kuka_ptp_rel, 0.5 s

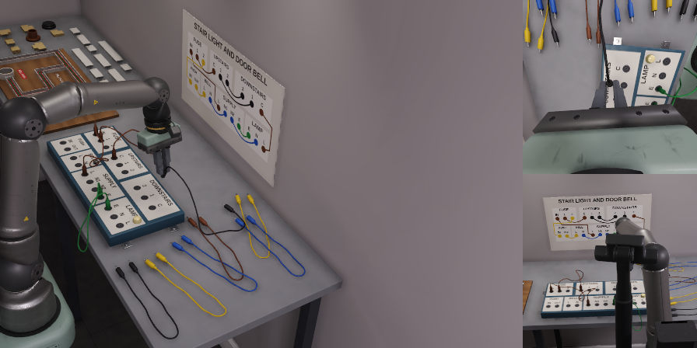R joints -38 7 -25 99 -6 76 96, 465 83 142, 2 -15 -99, -99 -16 0, 12. Torso joints 344. Base. Camera -151 -1177 1168, 49 64 -59, 83 -55 9

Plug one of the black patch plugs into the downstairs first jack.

PTP_REL {A1 -9.91, A2 1.69, A3 5.80, A4 8.68, A5 -17.53, A6 0.69, A7 21.93}
GRIP(0.0)
